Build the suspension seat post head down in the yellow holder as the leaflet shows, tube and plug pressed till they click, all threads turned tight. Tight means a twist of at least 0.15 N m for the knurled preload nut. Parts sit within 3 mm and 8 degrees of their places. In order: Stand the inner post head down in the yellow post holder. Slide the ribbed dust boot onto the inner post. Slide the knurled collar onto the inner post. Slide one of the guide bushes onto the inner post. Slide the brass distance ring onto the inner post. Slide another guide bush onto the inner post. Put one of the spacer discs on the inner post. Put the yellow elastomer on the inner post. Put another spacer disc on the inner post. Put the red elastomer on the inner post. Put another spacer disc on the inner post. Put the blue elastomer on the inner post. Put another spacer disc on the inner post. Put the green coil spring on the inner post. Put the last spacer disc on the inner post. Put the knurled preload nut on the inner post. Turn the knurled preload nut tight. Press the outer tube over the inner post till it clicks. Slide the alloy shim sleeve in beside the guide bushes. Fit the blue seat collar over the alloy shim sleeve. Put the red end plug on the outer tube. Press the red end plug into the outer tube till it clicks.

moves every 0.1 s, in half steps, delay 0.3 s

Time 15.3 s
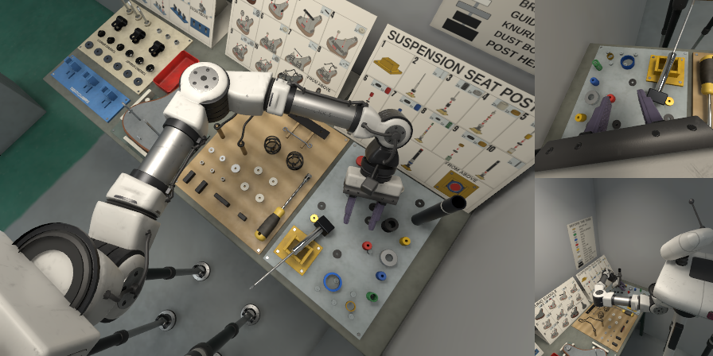C571 R539672276486570431402500520046e459616331

R565546498500464498500
R542546498502474498500
R522538500502482500500
R510522498
hold
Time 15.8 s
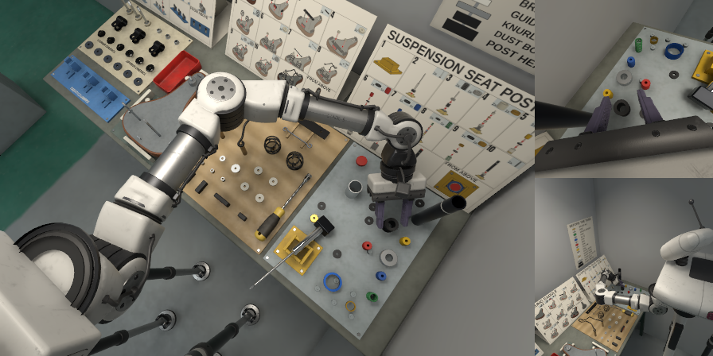C571 R557681277507570429401500490046e465621328

R500502500500500498500
R498500500
hold
R500502500
R502514500
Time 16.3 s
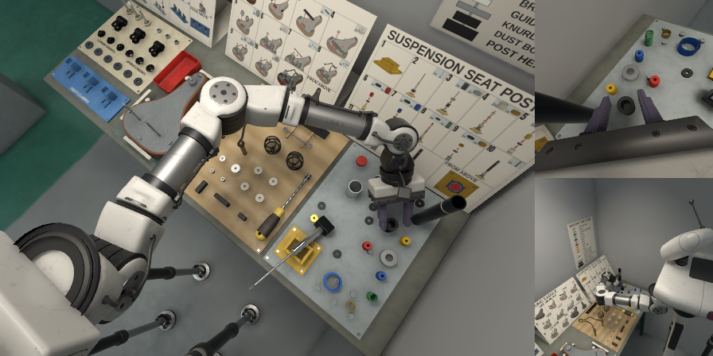C571 R558684277510571430401500486046e465622328

R502528500
R502536500
R500534502
R500522500
hold
